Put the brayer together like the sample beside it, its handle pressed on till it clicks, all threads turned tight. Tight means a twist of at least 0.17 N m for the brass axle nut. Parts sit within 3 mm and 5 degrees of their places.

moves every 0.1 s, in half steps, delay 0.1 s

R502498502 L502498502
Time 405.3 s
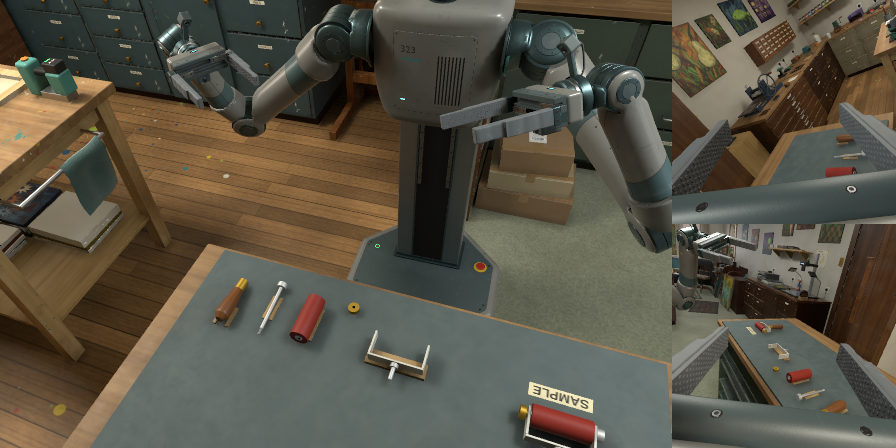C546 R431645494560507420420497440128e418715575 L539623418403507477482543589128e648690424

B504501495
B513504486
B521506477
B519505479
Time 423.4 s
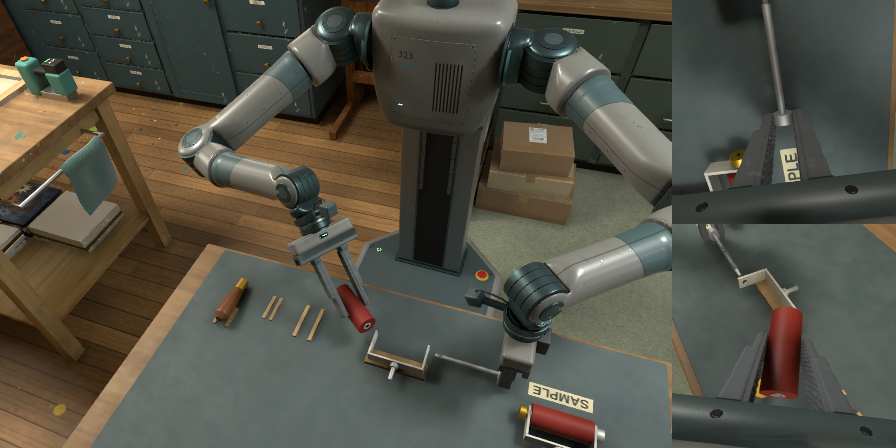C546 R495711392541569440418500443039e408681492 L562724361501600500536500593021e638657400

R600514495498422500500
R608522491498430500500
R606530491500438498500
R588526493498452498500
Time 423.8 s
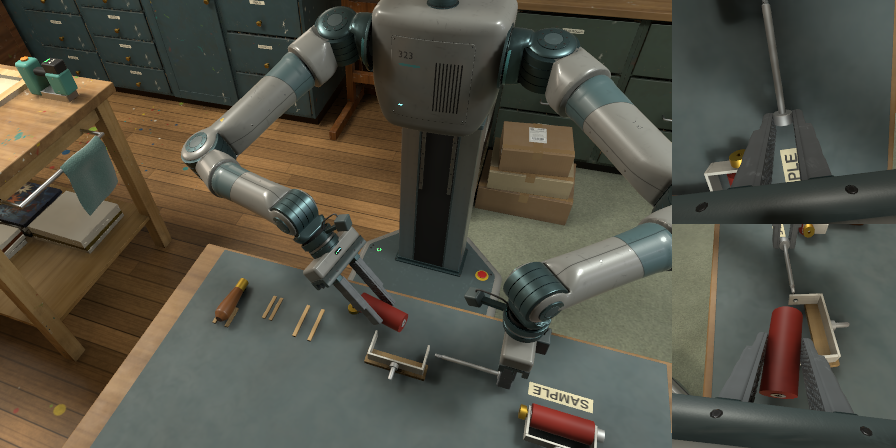C546 R511713391562569462447500415039e413678483 L562724361501600500536500593021e638657400

R566520494498466500500
R538512499498480500500
R518506501
R506500502
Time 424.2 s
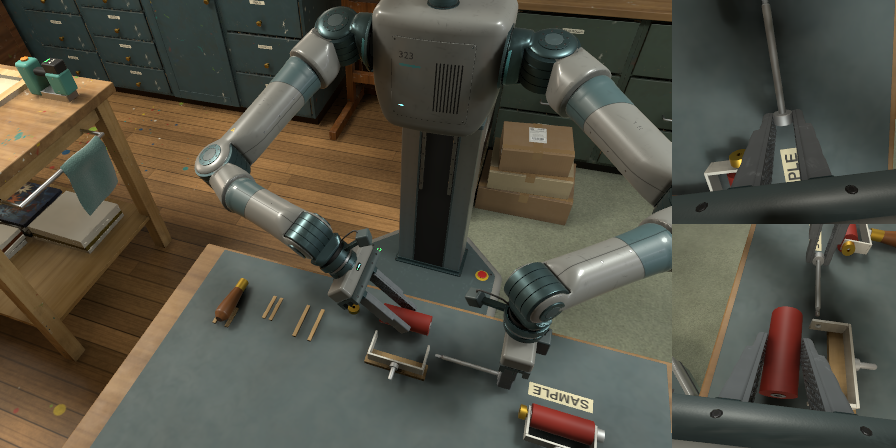C546 R521717390568568474464500407039e422680474 L562724361500600500536500593021e638657400

hold
hold
R496506494
R493514484 L498496504
R489520474 L496496504
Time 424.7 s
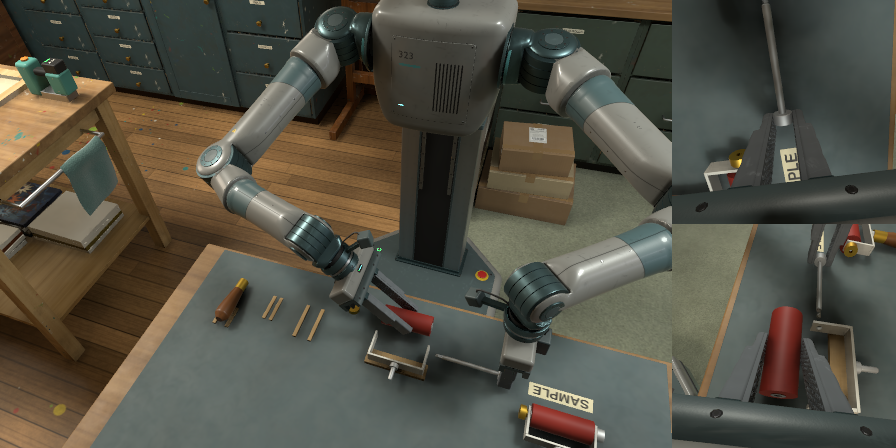C546 R521718389568568474465500406039e423681474 L562724361501600500536500593021e638657400

R487522468 L496496504500498500500
R487518470
R489512474 L496498504
R491506478
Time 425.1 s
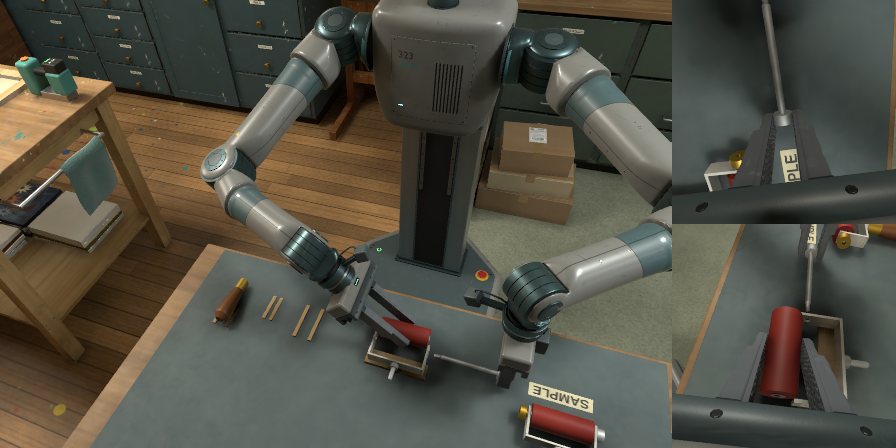C546 R520721384569568474465500406039e425682472 L562724361501600500536500593021e637657400

R491502478
R491500478 L496496504
R491500480
R492498486
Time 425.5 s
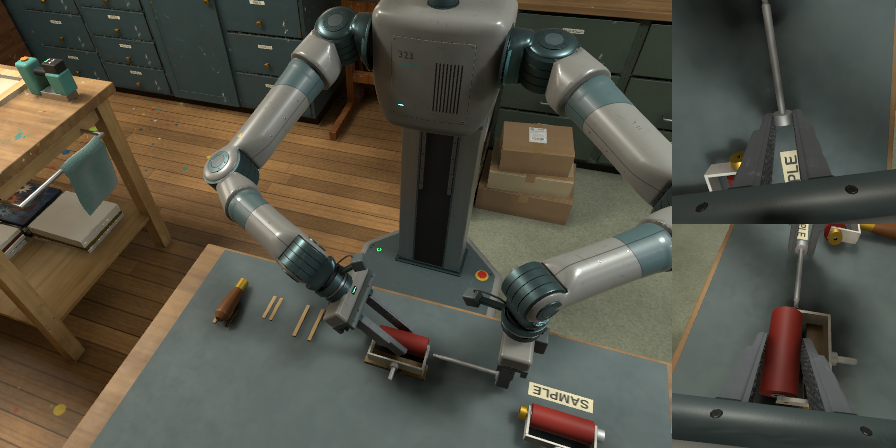C546 R518722380568568474465500406039e427682471 L561724362501600500535500594021e637657400

hold
hold
hold
hold
hold
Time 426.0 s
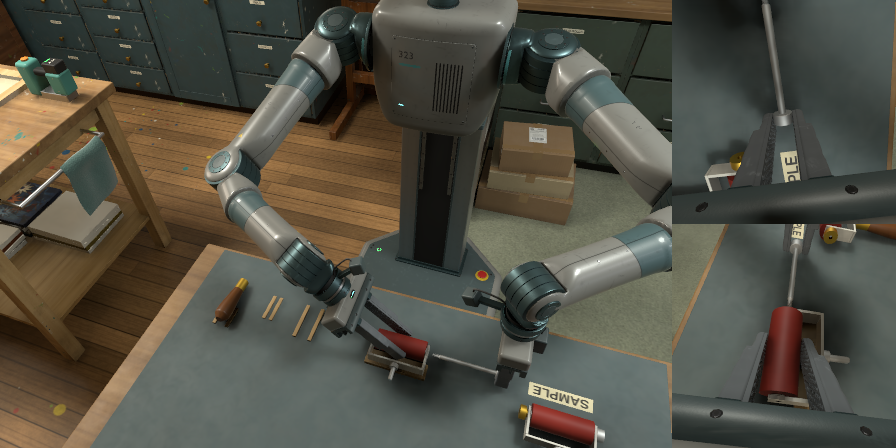C546 R517722379568568474465500406039e428682470 L561724362501600500535500594021e637657400

L498498504
R498500500 L494498506
L490498508
L486496508
L486496508
L486496508
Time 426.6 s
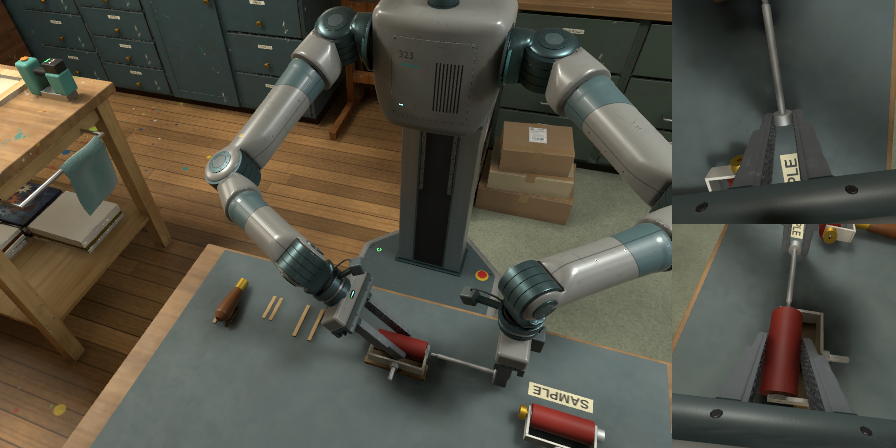C546 R517722379568568474465500406039e428682469 L560724362501600500535500594021e636657399

L486498508
L486498508
L484498507
L486498508
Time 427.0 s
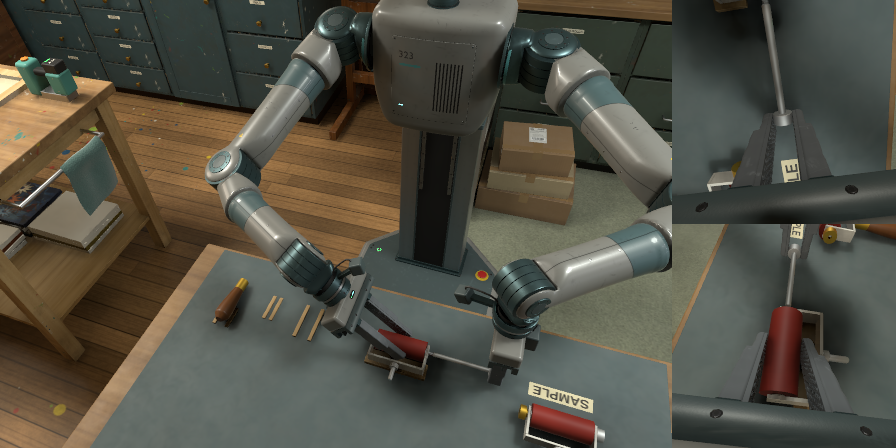C546 R517722378568568474465500406039e428682469 L558724363501600500535500594021e635657399

L486498508
L486496508
L486496508
L486496508
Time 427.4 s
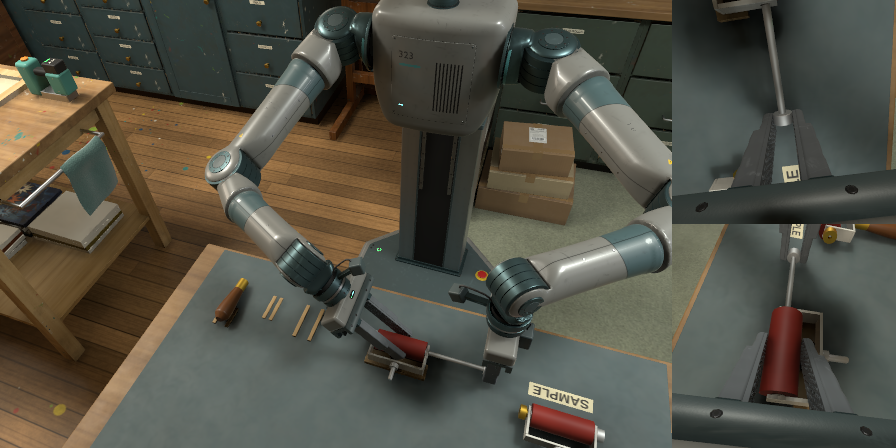C546 R517722378568568474465500406039e428682469 L556724364501600500535500594021e633658399

L488498506
hold
L494498504
hold
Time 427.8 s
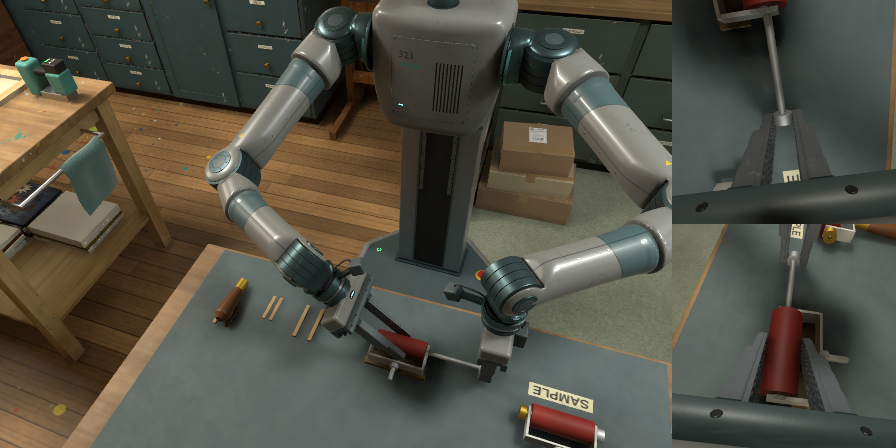C546 R517722378568568474465500406039e428682469 L554724364501600500535500594021e632658398

hold
L486496508
L470496513
L453496521
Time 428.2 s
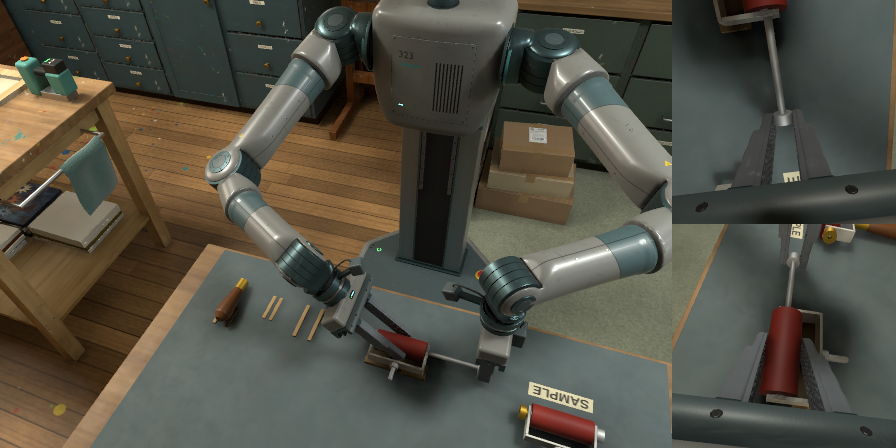C546 R517722378568568474465500406039e428682469 L553724365501600500535500594021e631658398

L443498522
L439498524
L437498526
L439498526
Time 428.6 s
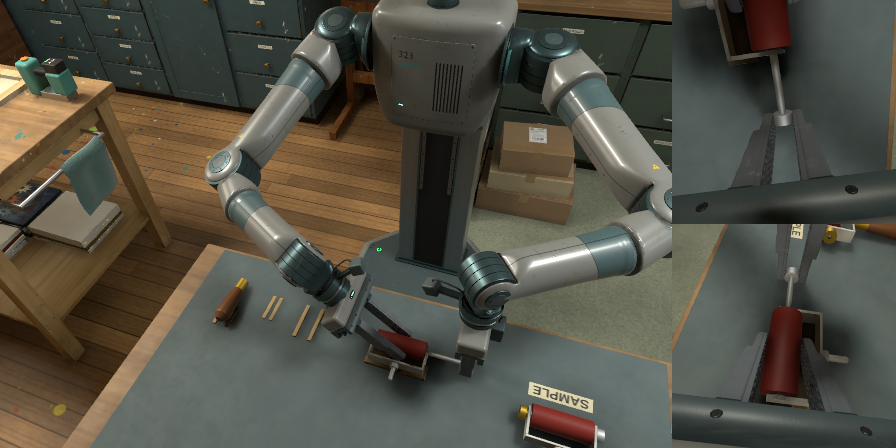C546 R517722378568568474465500406039e428682469 L543724368501600500535500594021e623659396

L441498524
L451498520
L461498517
L470496513
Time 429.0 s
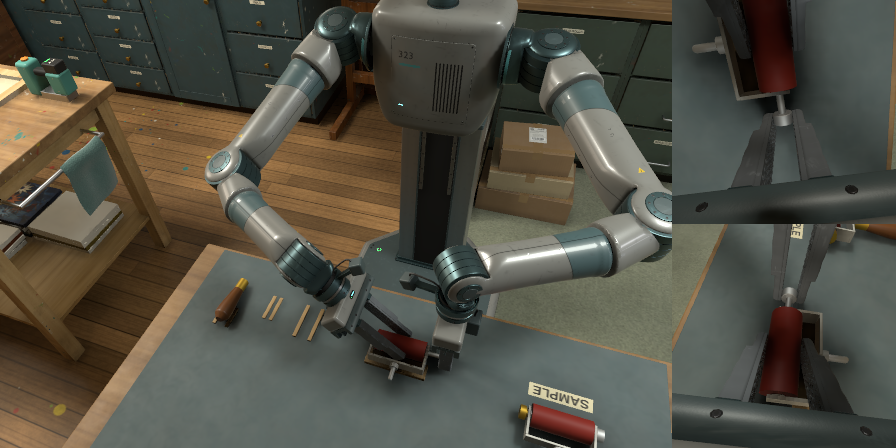C546 R517722378568568474465500406039e428682469 L536724371501600500535500594021e618659396

L474498511
L474498511
L476498511
L482498509
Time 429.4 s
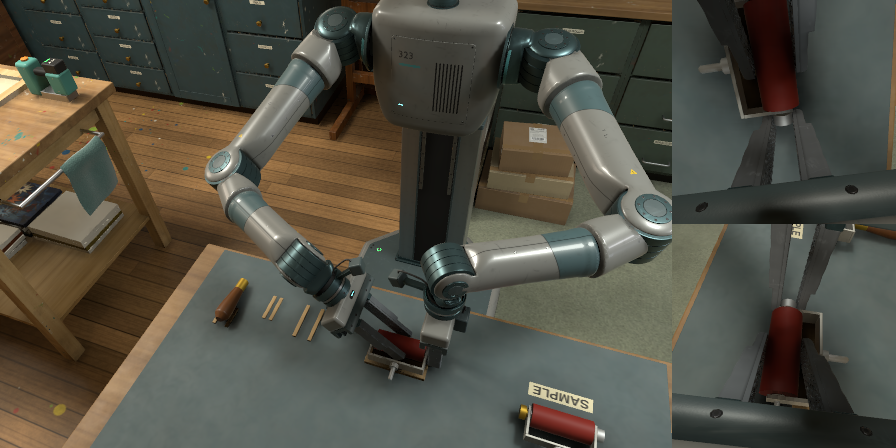C546 R517722378568568474465500406039e428682469 L531724373501600500535500594021e614659395

hold
hold
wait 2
R504492500500500506500 L492492506502498508500
R504484500502498514500 L492486506502498516500
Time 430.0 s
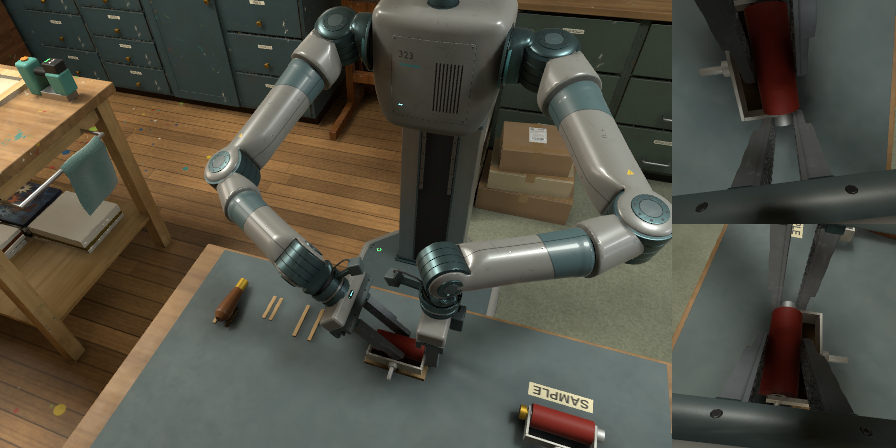C546 R517722378568568474465500406039e428682470 L531724373501600500535500594021e612659395

R504468500503494526500 L490478508503494528500
R506454500503492534500 L490468508505492538500
R506450502505490544500 L488468512507490548500
R504450502504488552500 L486470512508488556500
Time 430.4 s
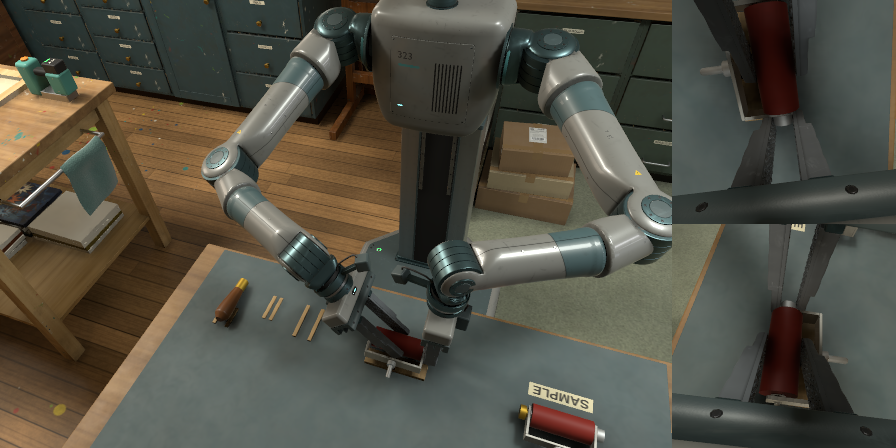C546 R516719378561576477467498406039e429675465 L530723373491600501533502594021e618660396

R504452504506486558500 L482474513508488560500
R502454504506486560500 L478474513508486564500e599544539
R502456504506486560500 L476476515508486564500
R504458506506486560500 L476474515506486564500
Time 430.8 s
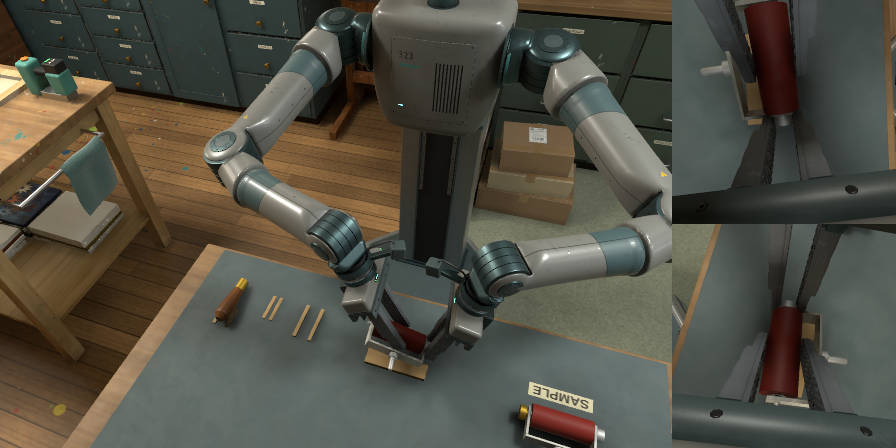C546 R516711378534593485476493403039e440654453 L528719375458591504524507597021e637668402

R504458506506486560500 L474474515506486564500
R506460506506486562500 L474472515506486564500
R506462506506484562500 L474472515508486566500
R508464506506484562500 L474472515508486566500
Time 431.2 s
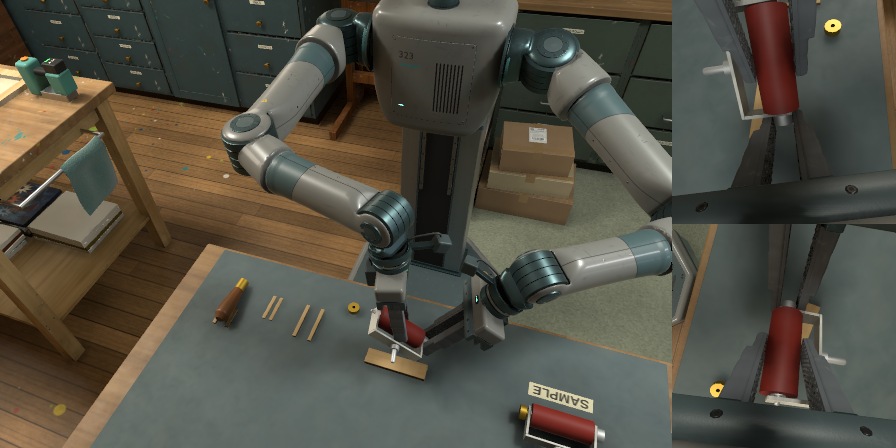C546 R515706379507599490485491401039e451643447 L525717376434575503514509599021e648674408

R508466506506484560500 L474472513506486566500
R508468506506486562500 L476470513506486564500
R510470508504486560500 L476470513506486564500
R510470508504486560500 L476470511506486562500
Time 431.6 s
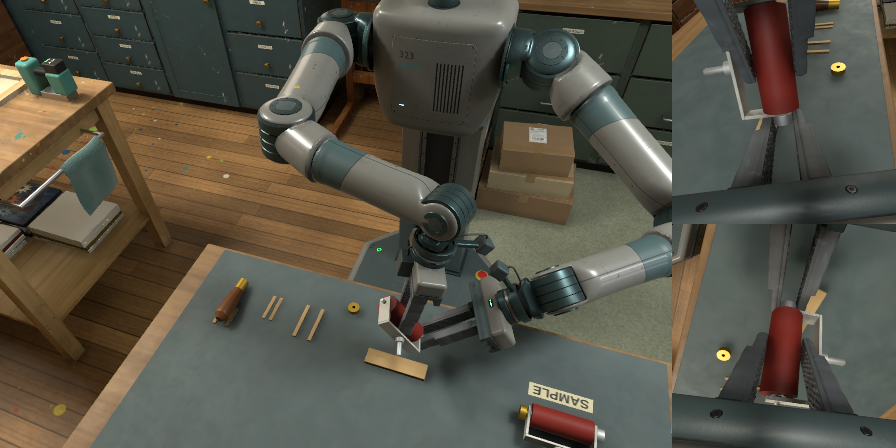C546 R516700379470595494498493400039e476631440 L521714379410544499503507600021e657688420

R510474506504486558500 L476472511506486560500
R508476506504486552500 L478474509506486554500
R508482506503488544500 L482478507505488546500
R506486506501490534500 L488482506503490536500
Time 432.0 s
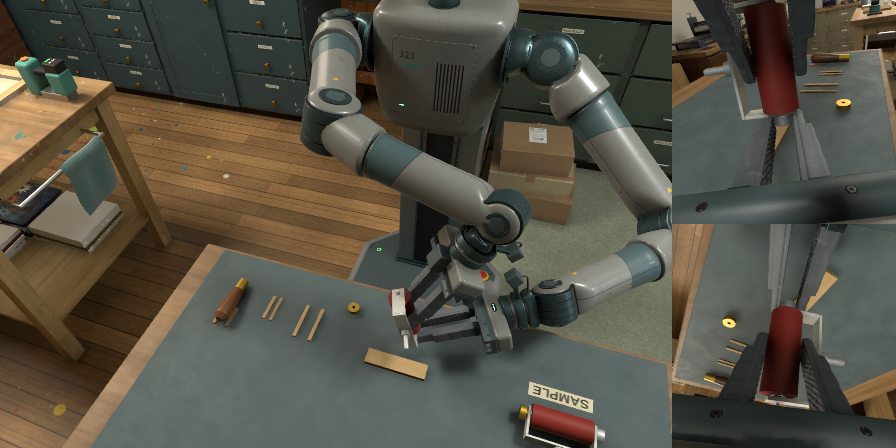C546 R518697380445583495506497400039e490629439 L518711380402518494495503600021e657701429

R504490504501494522500 L490484504501494526500
R502492504502496514500 L494488504502496516500
hold
hold
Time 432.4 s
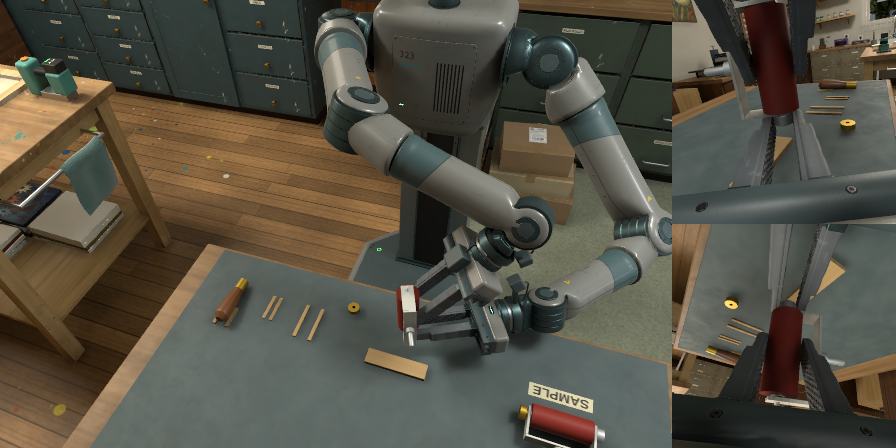C546 R518695380433574493510500401039e500629439 L517710380400502490490500600021e652714438

hold
hold
R500500504500500500510
R500500504500500500509
hold
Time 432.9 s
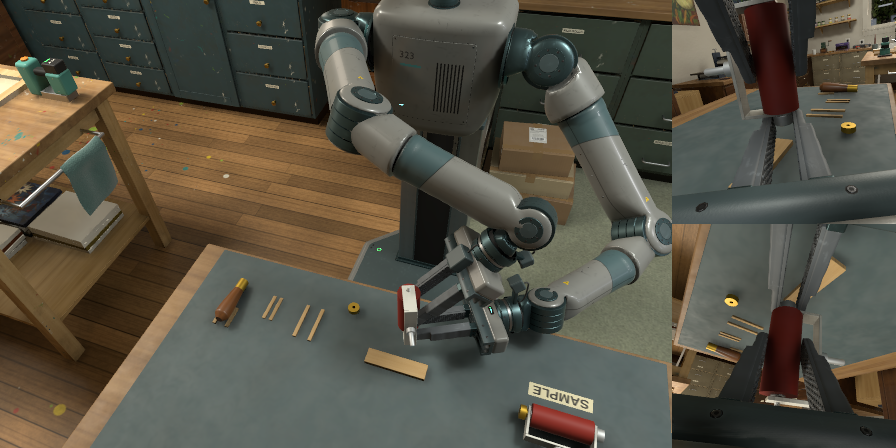C546 R519695380432573493511501401044e500629439 L517709380400501490490500600021e652714438

hold
R502492504498500496500
R510482506500500488500e500474502
R526468507501500476500e490456506
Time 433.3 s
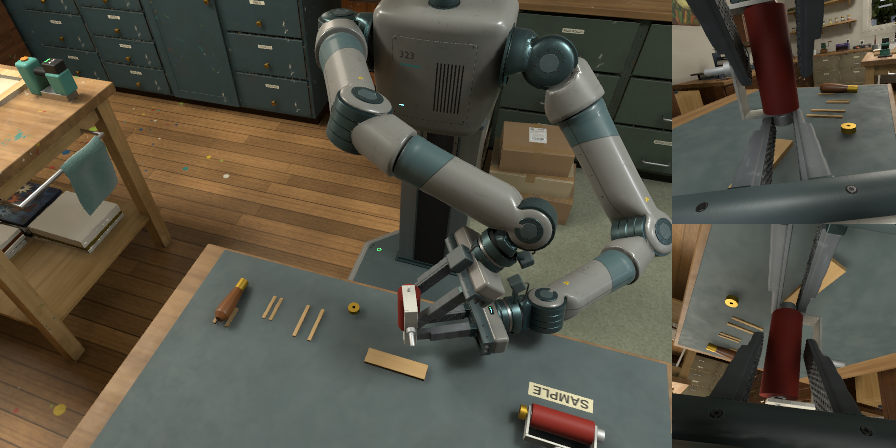C546 R519695380433573493511500401048e500629439 L517709380400501490490500600021e652714438

R542450509503500464500
R552438514505498452500
R553432520508494444500
R539440531512480448500e422452510
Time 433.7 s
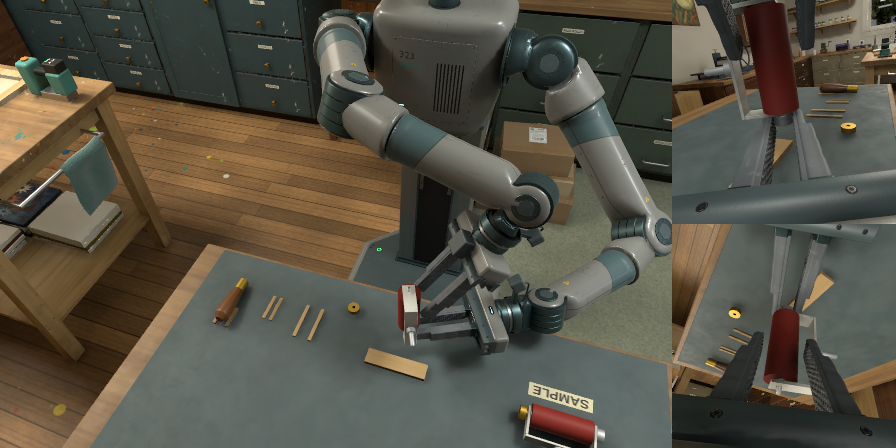C546 R525688381448585494511500401048e497622440 L517709380400501490490500600021e652714438

R513456546515460460500e403450515
R488472562517442475500
R472486573519430483500
R464496575518424485500
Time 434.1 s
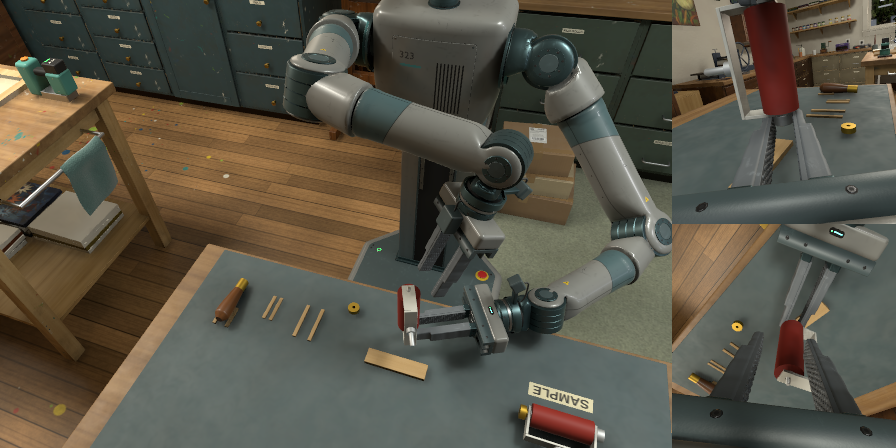C546 R528681388468594492532503405048e482614443 L517709380400501490490500600021e652714438

R458504571518422485500
R450518564518422485494
R438536558518424487500
R425560546516424487500
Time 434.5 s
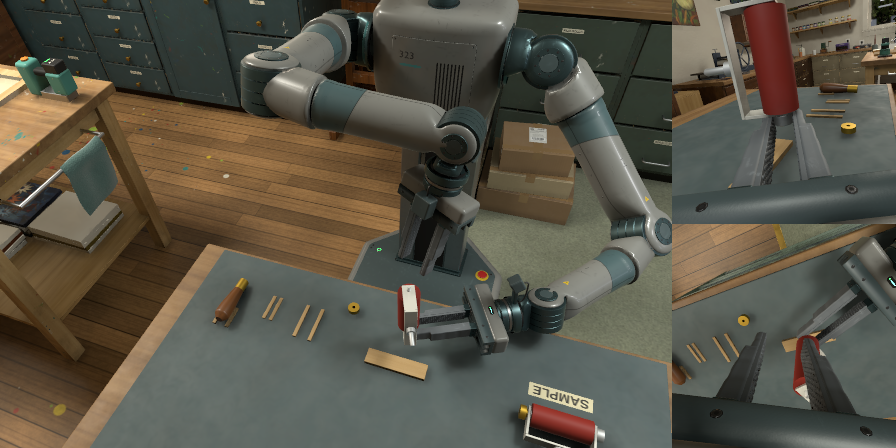C546 R521682398480597490569507428042e463613446 L517709380400501490490500600021e652714438

R413582531516424487500
R403600519516424487500
R402610511516424487500
R406606509516430487500
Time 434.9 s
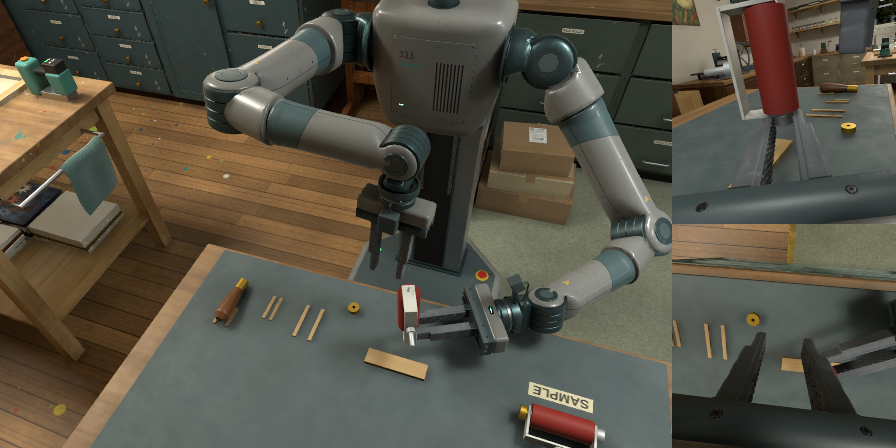C546 R508695403491599493592506462042e444623452 L517709380400501490490500600021e652714438

R418592507514438488500
R434572506510450490500
R452552505506464494500
R468532505504476496500
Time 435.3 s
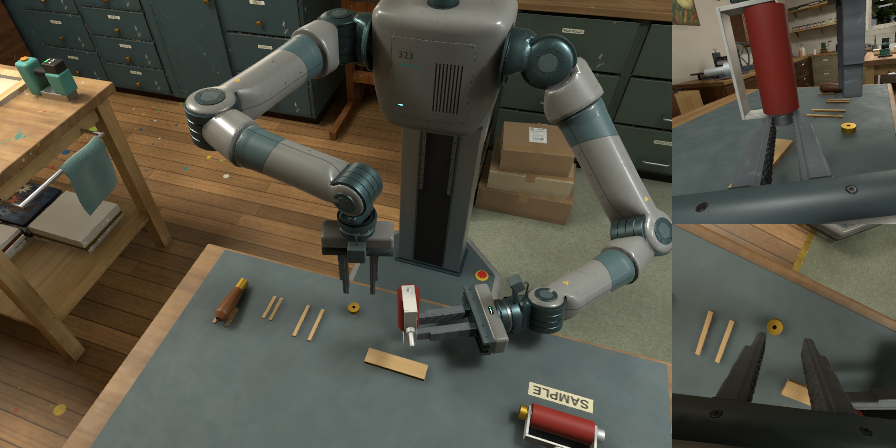C546 R496709404499600499600501495042e431636458 L517709380400501490490500600021e652714438

R484516504
hold
hold
R498498502
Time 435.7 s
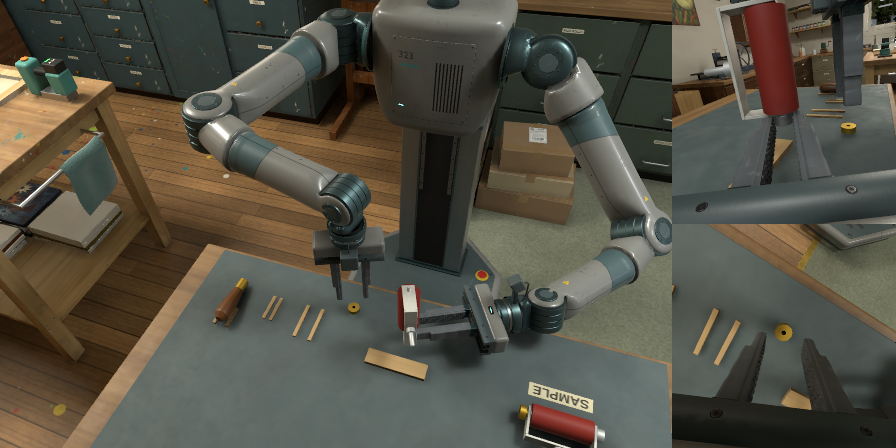C546 R493713404500600500600500502042e428639460 L517709380400501490490500600021e652714438

hold
R498500502
R498516502
R498536502
R498554504
R500560504
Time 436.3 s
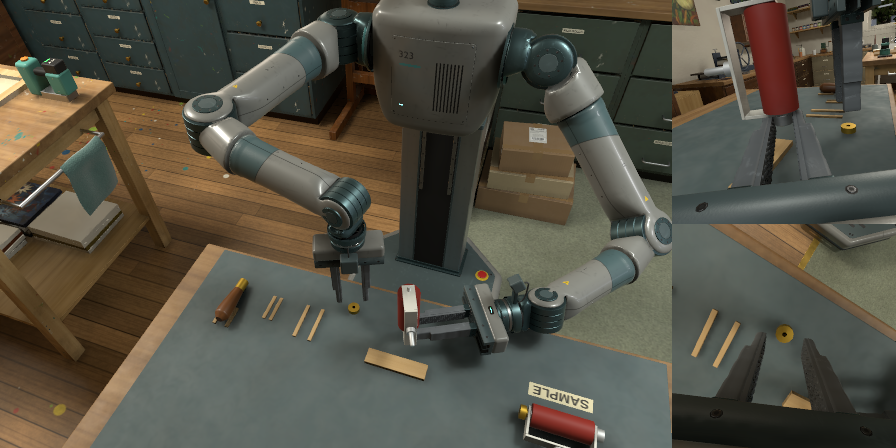C546 R492716404500600500600500502042e428641459 L517709380400501490490500600021e652714438

R500558504
R500550502
R500534502
hold
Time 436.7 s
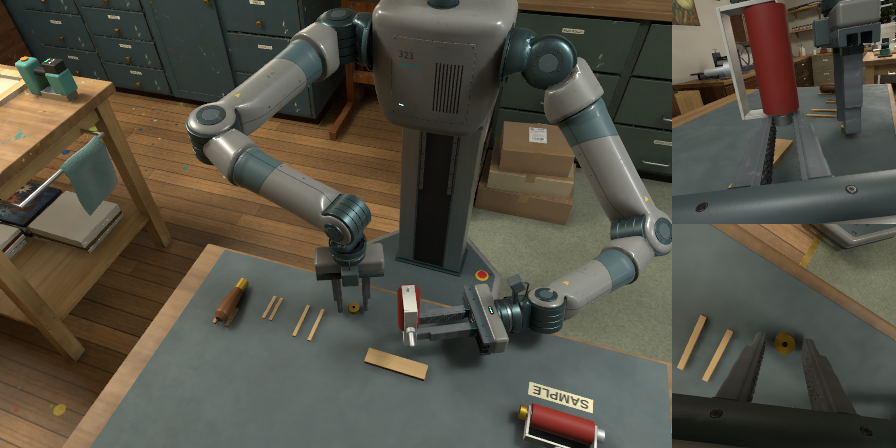C546 R493725404500600500600500502042e429646459 L517709380400501490490500600021e652714438

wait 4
R498498504
hold
hold
R498498504498500500460
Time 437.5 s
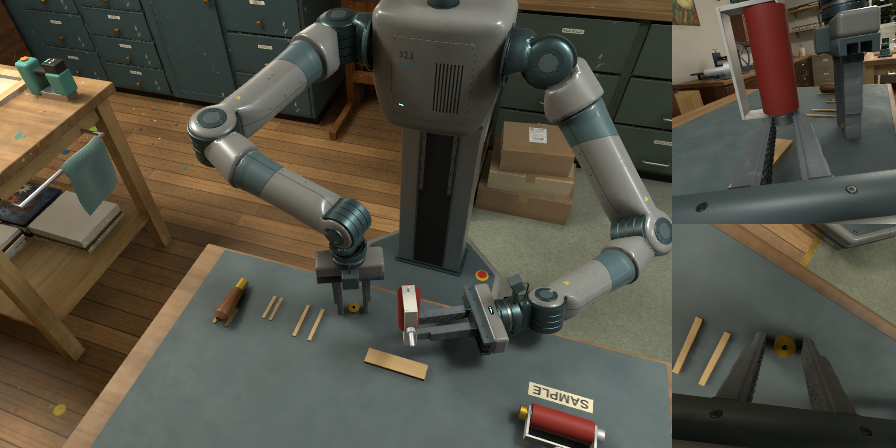C546 R493727404500600500600500502042e429648459 L517709380400501490490500600021e652714438

R498498504500500500460
R498498504500500500478
hold
R500490502
R500480502
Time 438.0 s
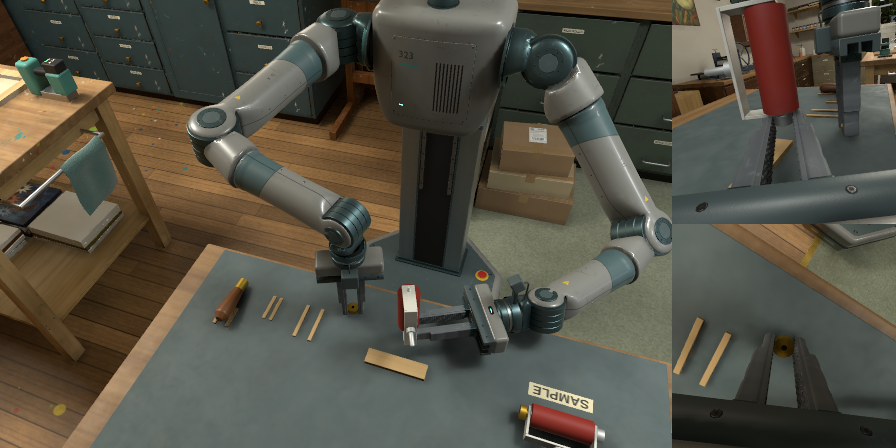C546 R492727404500600500600500502022e429648459 L517709380400501490490500600021e652714438

R502458500498498500500
R504434500498496500500
R504404498500492500500e506440494 Le494504500
R506376496500490500500
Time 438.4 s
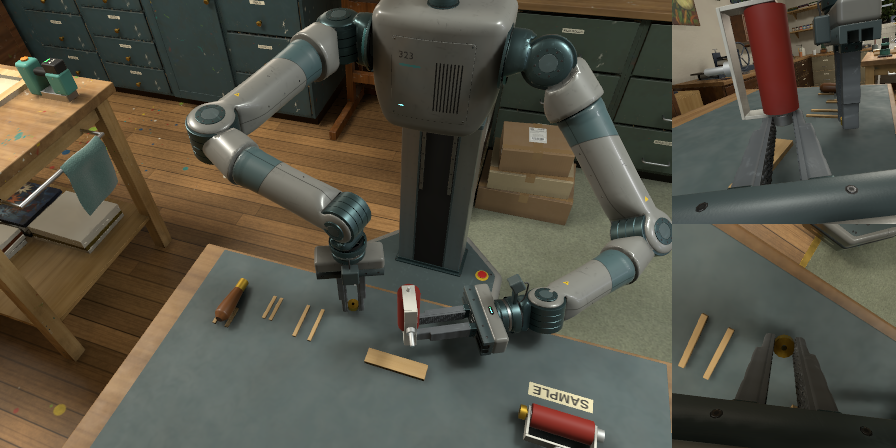C546 R493722404500600500600500503022e428645459 L517709380400501490490500600021e652714438

R508354494500488500500
R510342494500488500500
R510338494500488500500
R514336490500488500500
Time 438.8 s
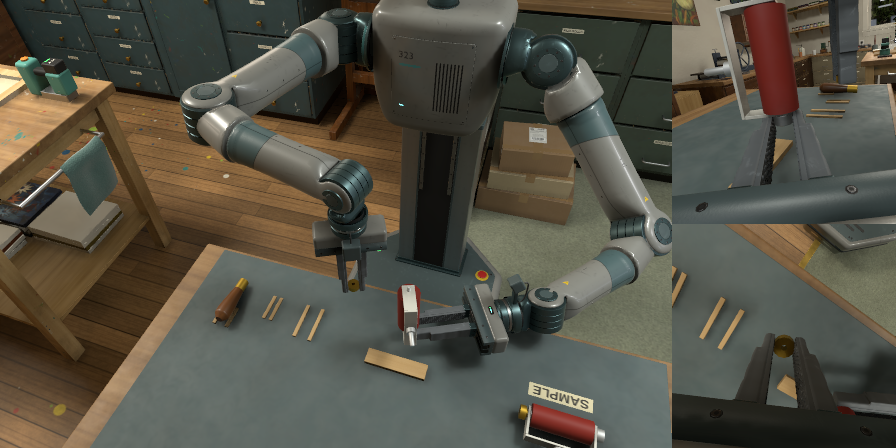C546 R494702402500600500600500509022e430633459 L517709380400501490490500600021e652714438

R529346477500488500500
R551368454500486500500
R576404430500486502500
R595444411500486502500
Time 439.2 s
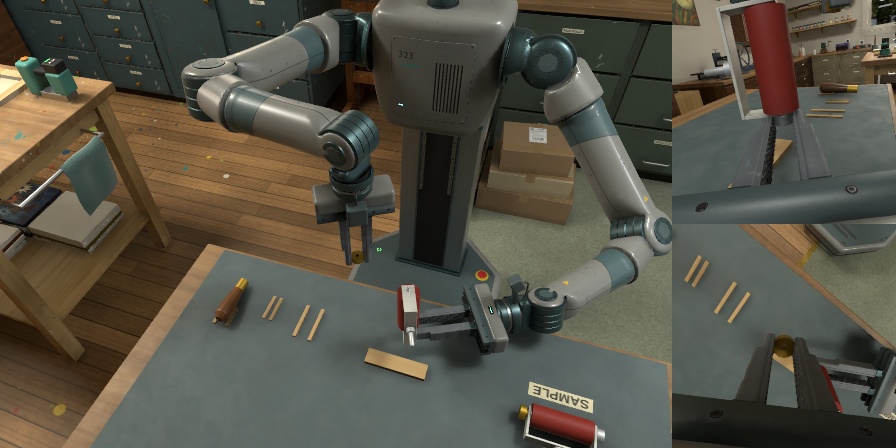C546 R499675397501600500599499516022e440618455 L517709381400501490490500600021e652714438

R599476407500488502500
R591494413498490500500
R572500430
R552502450496496500500
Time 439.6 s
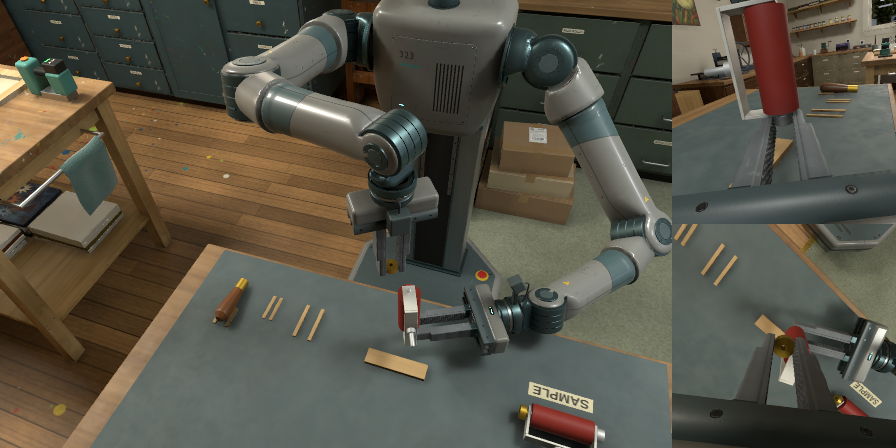C546 R512671384500600501597500522022e457616447 L517709380400501490490500600021e652714438

R533502469
R516500485498498500500
R506500496
hold
